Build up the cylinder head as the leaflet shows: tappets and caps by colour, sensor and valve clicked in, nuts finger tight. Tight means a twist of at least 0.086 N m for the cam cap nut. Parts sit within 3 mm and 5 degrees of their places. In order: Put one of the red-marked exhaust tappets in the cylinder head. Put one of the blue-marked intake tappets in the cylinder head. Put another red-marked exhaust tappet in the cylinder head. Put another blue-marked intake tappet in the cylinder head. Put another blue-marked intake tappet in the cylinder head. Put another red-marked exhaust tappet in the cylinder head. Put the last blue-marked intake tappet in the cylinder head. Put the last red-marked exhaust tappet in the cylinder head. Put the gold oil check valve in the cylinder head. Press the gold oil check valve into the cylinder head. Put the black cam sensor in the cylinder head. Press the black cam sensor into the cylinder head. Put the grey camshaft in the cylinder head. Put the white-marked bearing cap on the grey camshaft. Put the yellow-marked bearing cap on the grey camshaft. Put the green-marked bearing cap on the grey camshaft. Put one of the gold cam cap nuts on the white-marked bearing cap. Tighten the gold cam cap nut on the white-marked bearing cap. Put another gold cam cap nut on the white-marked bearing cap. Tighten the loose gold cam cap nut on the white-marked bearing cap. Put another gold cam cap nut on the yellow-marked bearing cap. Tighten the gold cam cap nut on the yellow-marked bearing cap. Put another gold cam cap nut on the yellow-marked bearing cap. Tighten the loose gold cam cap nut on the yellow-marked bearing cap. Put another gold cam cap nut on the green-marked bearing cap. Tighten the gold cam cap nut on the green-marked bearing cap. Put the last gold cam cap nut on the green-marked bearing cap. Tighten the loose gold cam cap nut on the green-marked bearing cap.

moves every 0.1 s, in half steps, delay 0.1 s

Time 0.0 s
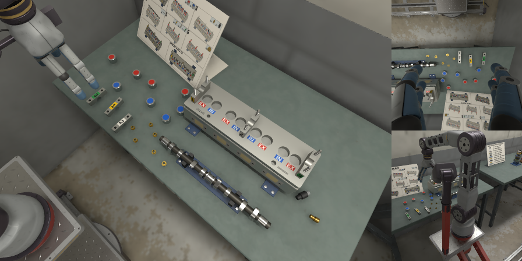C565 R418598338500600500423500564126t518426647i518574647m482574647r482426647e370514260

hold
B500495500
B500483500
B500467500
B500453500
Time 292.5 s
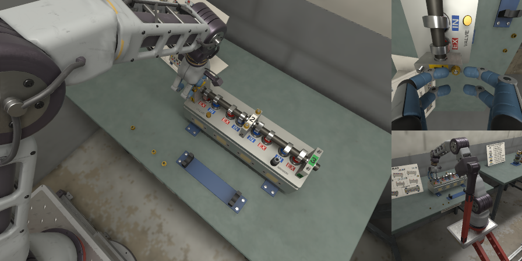C565 R487643360484598512441500419023t518480631i518519631m482519631r482480631e443540288

R500498500500490500500
R498498493500448500500
R495496488501404498500
R496494483500384500500
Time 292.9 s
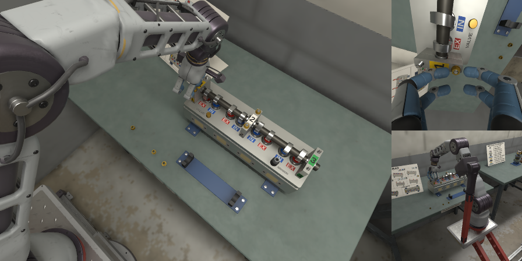C565 R487642359481598507463500407023t518481631i518519631m482520631r482480631e443541289

R498494480498380499500
R504496483498380499500
R507494485500380500500
R512498486500380500500
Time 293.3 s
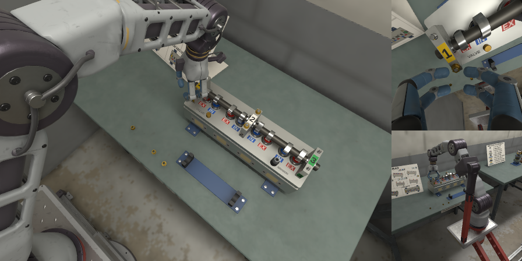C565 R487641355483598491547500412023t518481631i518519631m482520631r482480631e444543292

R513500487500380500500
R515500492498380499500
R517500496498380499500
R516500500500380500500
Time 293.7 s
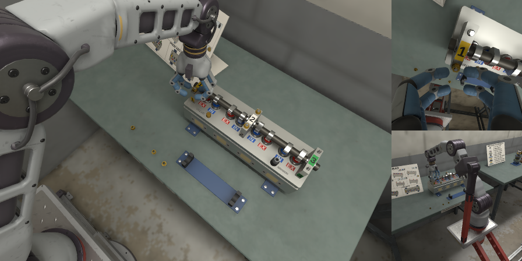C565 R490641352496598481598500480023t518481631i518519631m482520631r482480631e442544294

R519500503500380500500
R516500506498380499500
R515500510498380499500
R511500515500380500500
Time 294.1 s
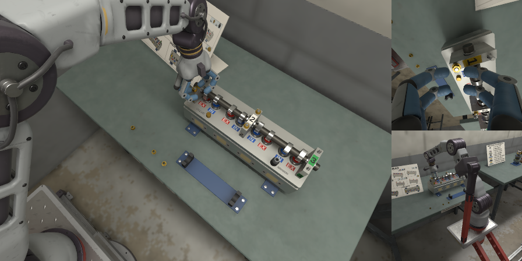C565 R494641353512598484578500562023t518481631i518519631m482520631r482480631e438541293

R508498515500382500500
R506500515500384500500
R503500515500386500500
R499502517500388500500
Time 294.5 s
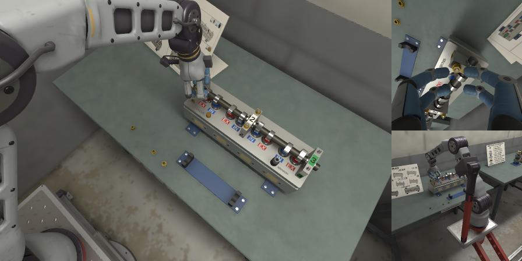C565 R496641357520598499504500600023t518481631i518519631m482520631r482480631e436537290

R494502516500392500500t500501500i500499500m500499500r500501500
R494504513500396500500t500504500i500495500m500496500r500505500
R491504511500400500500t500505500i500494500m500495500
R489506509500400500500t500504500i500494500m500495500r500505500
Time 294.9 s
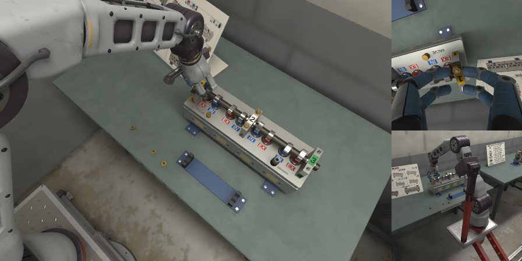C565 R495642361515598513433500574018t518483631i518517631m482517631r482483631e436535287

R486504507500400500500t500503500i500494500m500495500r500505500
R488506505500404500500t500503500i500494500m500495500r500505500
R492502504500436500500t500498500i500500499m500495500r500505500
R497502500500474500500m500495500r500505500
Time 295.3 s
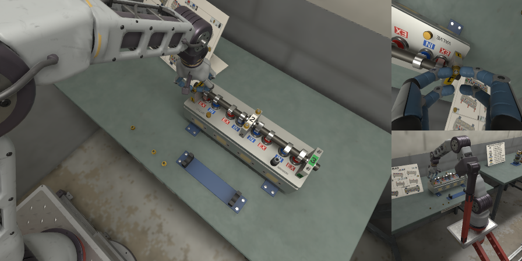C565 R492642362503598519401500514010t518486631i518513632m482511631r482489631e438536286

Rm500495500r500505500
R500500500m500495500r500505500
Rt500509495i500487492m500489492r500511492
R500500500500504500500t500518489i500475483m500478482r500522481
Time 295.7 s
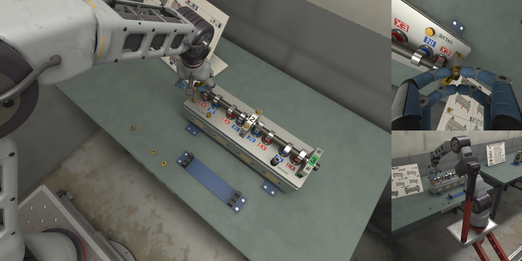C565 R491643362502598519400500509013t518484631i518513631m482507631r482494631e438536286

R507500498500536500500t500522484i500467472m500471471r500529471
R511500496500574500500m500472474r500528474
R514500493500594500500t500522484i500467473m500471474r500529474
R512502492500600500500t500522483
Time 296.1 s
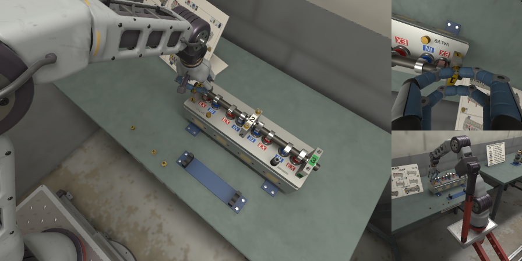C565 R493642362509598517410500543007t518488630i518511630m482505629r482495629e437536286

R512502489500602500500i500467472
R509502486501602498500
R507504485501604498500
R504504483500608500500
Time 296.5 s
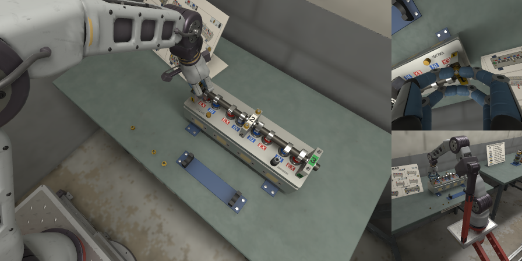C565 R496642359519598508462500593007t518489630i518512631m482505629r482495629e436536287

R501504483500612500500
R497504482500616500500
R494504482500618500500
R490504484499620502500
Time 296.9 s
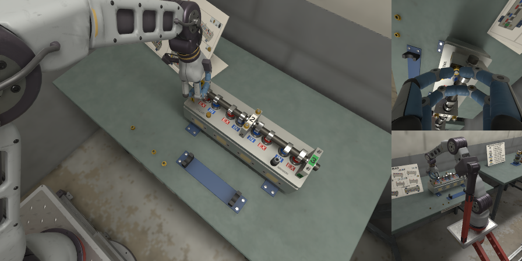C565 R495642355518598492542500591007t518489630i518512631m482505629r482495629e436538291

R489504485499620502500
R485504490500620500500
R484504492500620500500
R483504496499620502500
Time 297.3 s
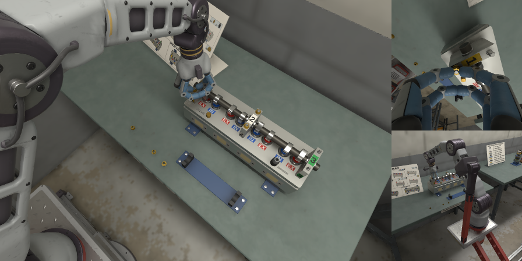C565 R492642353506598481597499526007t518489630i518512631m482505629r482495629e439542294

R482504500499622502500
R482504503500622503500
R484504507502620501500
R487504510499620502500
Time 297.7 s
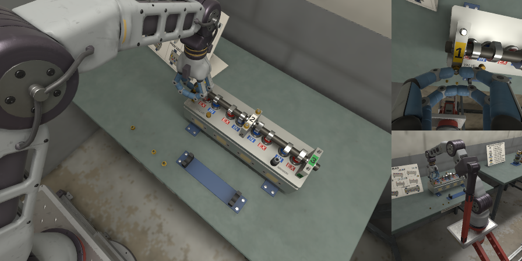C565 R488642354489598484582500442007t518488631i518511631m482505629r482495629e443544295

R488504514500622503500
R493504515502622501500
R496504517502620501500
R500504516500620503500
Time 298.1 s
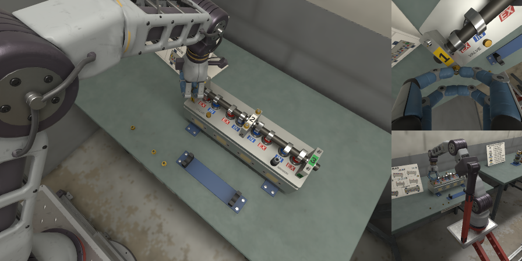C565 R486642357481598499508500400007t518488631i518511631m482505629r482495629e444543292

R504504517502620501500t500520484i500469474m500473477r500528476
R504504511502586501500t500510494i500484491m500486491r500514491
R500504506502540501500t500499500i500499500m500499500r500501500
Ri500500501m500499500r500499500
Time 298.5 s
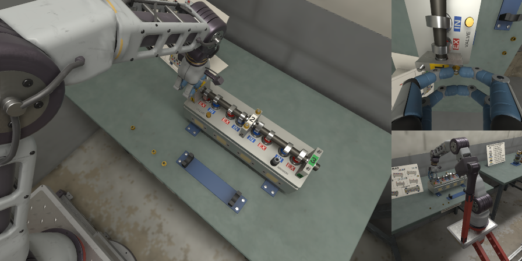C565 R487642360484598512442501419007t518488631i518511631m482505629r482495630e443540289

R499504502t500499500i500501500m500500499
Rt500499500i500501500m500500499r500500499
Rt500498500i500503500m500501499r500500499
Rt500495500i500506500m500506500r500495500
Rt500492500i500510500m500511501r500489501
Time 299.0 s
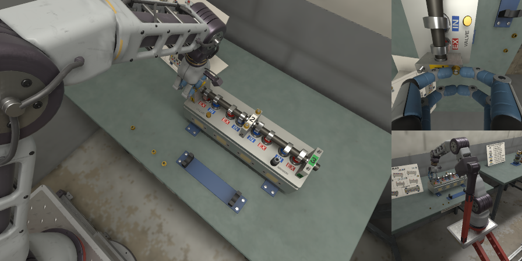C565 R487643360485598512440500420011t518485631i518513631m482507630r482493630e442540288

Rt500495500i500507500m500511501r500489501
Rt500499500i500502500
hold
hold
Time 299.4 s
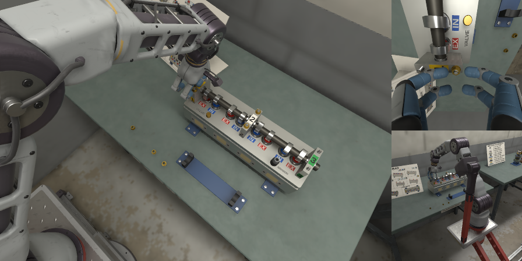C565 R487643360484598512440500420025t518479631i518521631m482518630r482482631e443540288

Rm500501500
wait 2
R498498493500450500500
R494496485498402499500
R496496483498382499500
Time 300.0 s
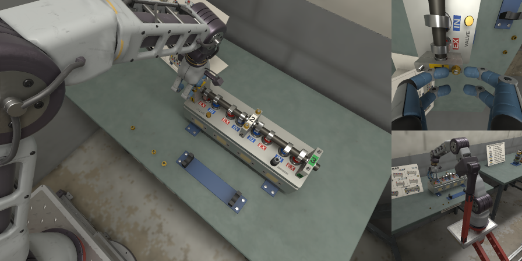C565 R487642360483598510451501413023t518480631i518520631m482519630r482481631e443540289

R499492483500380500500
R504494483499380502500
R506494484499382502500
R509498486498380499500
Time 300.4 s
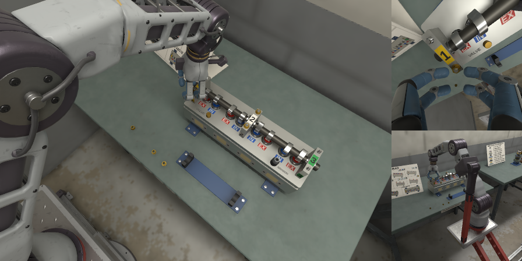C565 R487641356482598493535500406023t518480631i518520631m482520630r482481631e444543292

R513500487500380500500
R515500492500380500500
R518500494500380500500
R517500499498380499500
